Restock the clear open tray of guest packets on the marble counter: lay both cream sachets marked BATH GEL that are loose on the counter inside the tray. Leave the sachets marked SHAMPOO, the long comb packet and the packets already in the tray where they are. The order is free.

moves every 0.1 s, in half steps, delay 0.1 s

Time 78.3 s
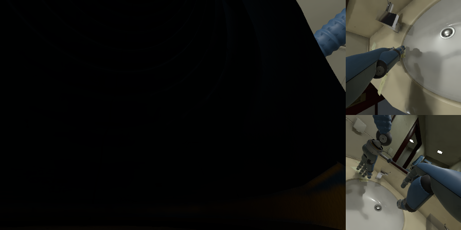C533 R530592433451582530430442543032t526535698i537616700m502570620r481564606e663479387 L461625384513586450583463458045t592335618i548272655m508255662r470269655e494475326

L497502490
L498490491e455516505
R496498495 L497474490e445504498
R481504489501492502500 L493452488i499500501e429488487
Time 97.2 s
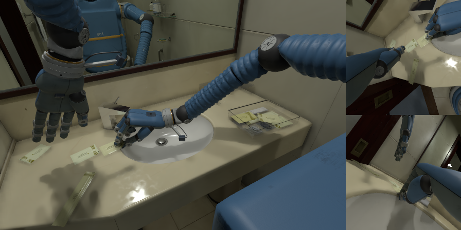C533 R438633409430571489430429490000t526561699i530588701m511570612r481566600e580537394 L427587349506584447572459444045t592335618i547272654m508255663r470269655e463436288

R504494499
hold
hold
R504496499
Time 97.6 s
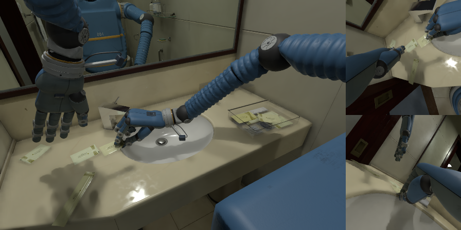C533 R438633409430571489430429490000t525561699i530587701m511570612r481566600e580537394 L427587349506584447572459444045t592335618i547272654m508255663r470269655e463436288

hold
hold
Rt502511497i501491497m500500499r500500499
Rt502512497i501490497m500500497r500501498
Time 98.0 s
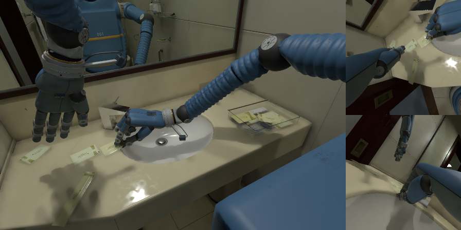C533 R438633409430570489430429490000t525561699i530587701m511570612r481566600e580537394 L427587349506584447572459444045t592335618i547272654m508255663r470269655e463436288

Ri502490497m501500495r500501496
Rm501500495r500501496
Rm500500495r500501496
R503496498m500501496r500501496
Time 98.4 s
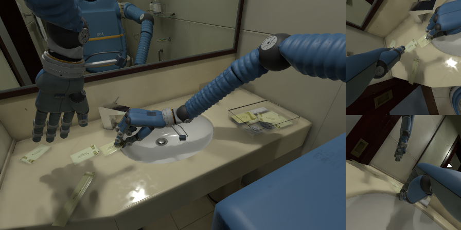C533 R438633409430570489430429490000t526561699i530587701m511570607r481567595e580537394 L427587349506584447572459444045t592335618i547272654m508255663r470269655e463436288

Rm500501496r500501496
Rm500502497r500501497
Rm500501498
Rr500501499
hold
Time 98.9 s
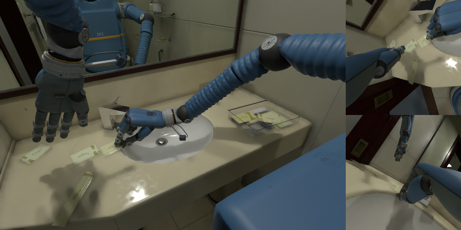C533 R438633409430570489430429490000t526561699i531587701m511572602r481568590e580536394 L427587349506584447572459444045t592335618i547272654m508255663r470269655e463436288

hold
hold
hold
hold
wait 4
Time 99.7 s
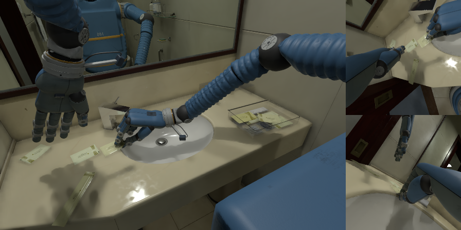C533 R438633409430570489430429490000t526561699i531587701m511572601r481569590e580536394 L427587349506584447572459444045t592335618i547272654m508255663r470269655e463436288

hold
hold
hold
hold
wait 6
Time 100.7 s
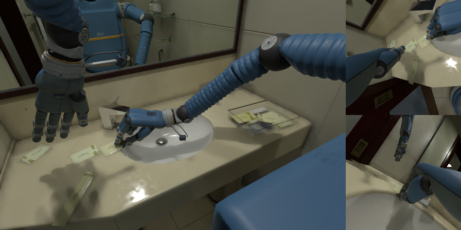C533 R438633409430570489430429490000t525561699i531587701m511572601r481569590e580536394 L427587349506584447572459444045t592335618i547272654m508255663r470269655e463436288

hold
hold
hold
hold
hold
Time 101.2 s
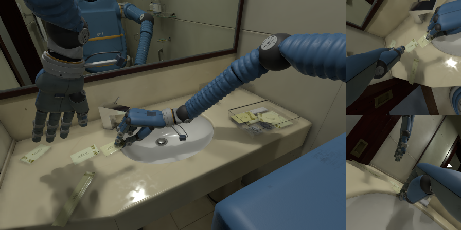C533 R438633409430570489430429490000t524561699i531587701m511572601r481569590e580536394 L427587349506584447572459444045t592335618i547272654m508255663r470269655e463436288

hold
hold
hold
hold
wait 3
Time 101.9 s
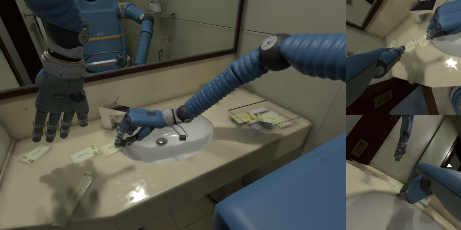C533 R438633409430570489430429490000t523561699i531587701m511572601r481569590e580536394 L427587349506584447572459444045t592335618i547272654m508255663r470269655e463436288

hold
hold
R503490498
R503482498e499504498
R503468498
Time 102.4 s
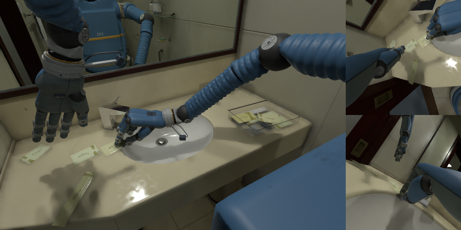C533 R438633409430570489430429490000t522562699i531586701m511572601r481569590e580536394 L427587349506584447572459444045t592335618i547272654m508255663r470269655e463436288

R504456499t506512497
R506442501
R507426499t506514496i501489496
R516410500t506516496i501487496e521440511
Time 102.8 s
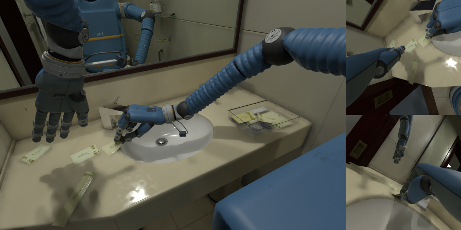C533 R439627409430570490430429490000t521561699i531586701m511572601r481569590e583533395 L427587349506584446572459444045t592335618i547272654m508255663r470269655e463436288

R527398502t507517495i502485495
R542394505t508519495i503484495
R553394506t507521494i503482494
R555408508t508522493
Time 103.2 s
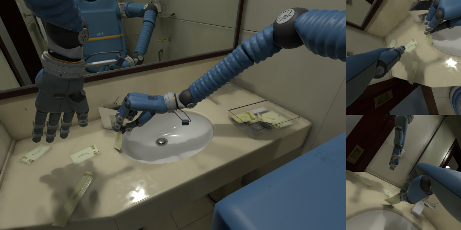C533 R442612410430571490430429490000t521561699i531586701m511572601r481569590e589521398 L427587349506584446572459444045t592335618i547272654m508255663r470269655e462436288

R551424506i502481493e538444506
R534450504e520470502
Rt508523493
hold
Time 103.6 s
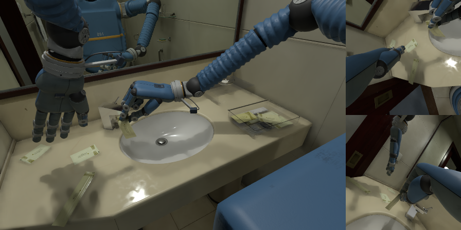C533 R449601411430571490430429490000t520561699i530585701m511572601r481569590e598510400 L427587349506584446572459444045t592335618i547272654m508255663r470269655e462436288

R504496499t508520494i503484494
Rt507515496i502489497m500500499
Rt507513497i502491497
hold
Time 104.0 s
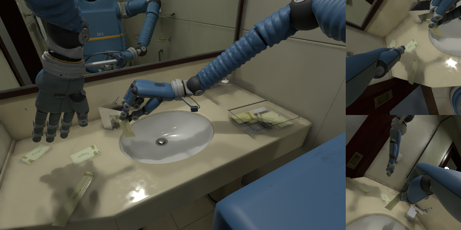C533 R450600411430570489430429490000t521560699i531585701m511572601r481569590e598509400 L427587349506584446572459444045t592335618i547272654m508255663r470269655e463436288

Ri501491497
Rt506513497
Rm500500501
hold
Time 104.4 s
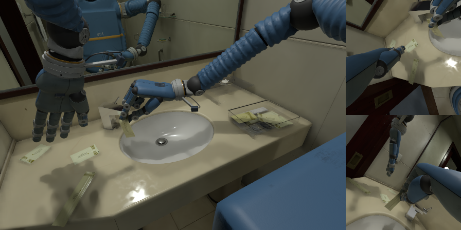C533 R450600411430570489430429490000t521561699i531586701m511572600r481569590e598509400 L427587349506584447572459444045t592335618i547272654m508255663r470269655e463436288

hold
hold
hold
hold
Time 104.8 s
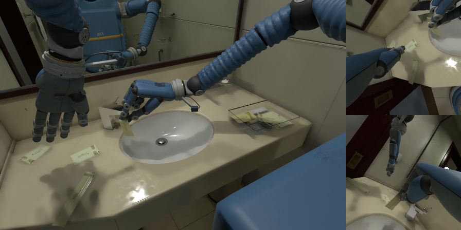C533 R450600411430570489430429490000t521562699i531586701m511572601r481569590e598509400 L427587349506584447572459444045t592335618i547272654m508255663r470269655e463436288

hold
hold
hold
hold
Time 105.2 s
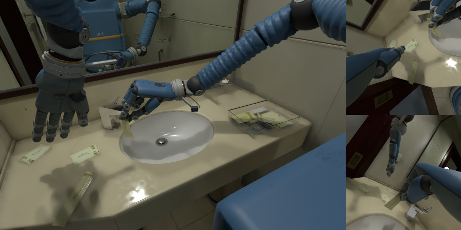C533 R450600411430570489430429490000t521561699i531586701m511572601r481569590e598509400 L427587349506584447572459444045t592335618i547272654m508255663r470269655e463436288

hold
hold
hold
hold
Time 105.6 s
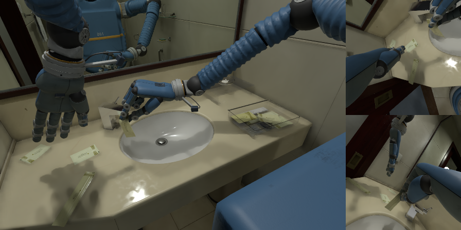C533 R450600411430570489430429490000t521561699i531586701m511572601r481569590e598509400 L427587349506584447572459444045t592335618i547272654m508255663r470269655e463436288

hold
hold
hold
hold
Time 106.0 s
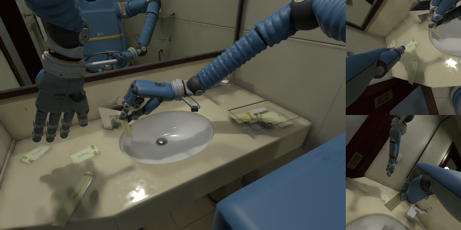C533 R450600411430570489430429490000t521561699i531587701m511572601r481569590e598509400 L427587349506584447572459444045t592335618i547272654m508255663r470269655e463436288

hold
hold
hold
hold
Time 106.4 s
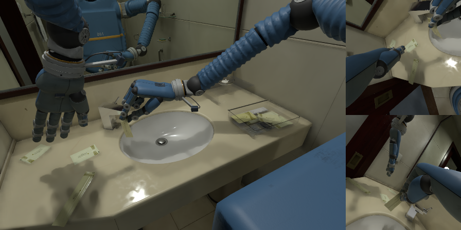C533 R450600411430570489430429490000t521561699i531587701m511572601r481569590e598509400 L427587349506584447572459444045t592335618i547272654m508255663r470269655e463436288

hold
hold
hold
hold
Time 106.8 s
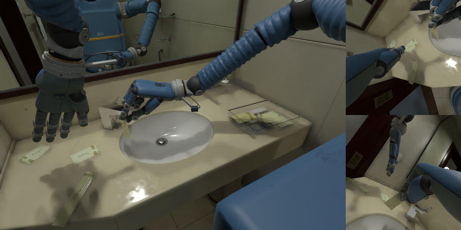C533 R450600411430570489430429490000t521561699i531586701m511572601r481569590e598509400 L427587349506584447572459444045t592335618i547272654m508255663r470269655e463436288

hold
hold
hold
hold
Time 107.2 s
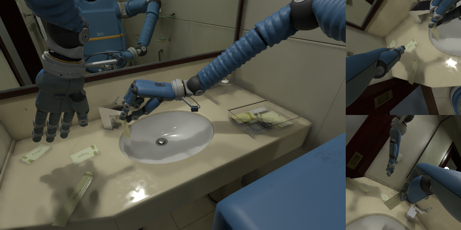C533 R450600411430570489430429490000t521561699i531587701m511572601r481569590e598509400 L427587349506584447572459444045t592335618i547272654m508255663r470269655e463436288

hold
hold
hold
hold
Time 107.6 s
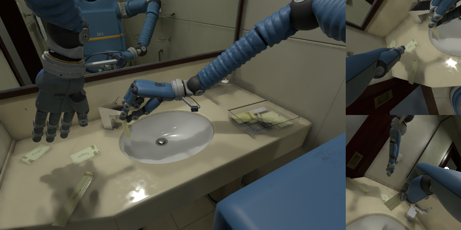C533 R450600411430570489430429490000t521561699i530587701m511572601r481569590e598509400 L427587349506584447572459444045t592335618i547272654m508255663r470269655e463436288

R521494504500508500500
R544492511500518497500
R579486522499532496500
R602482526498542494500t507515496i502488496
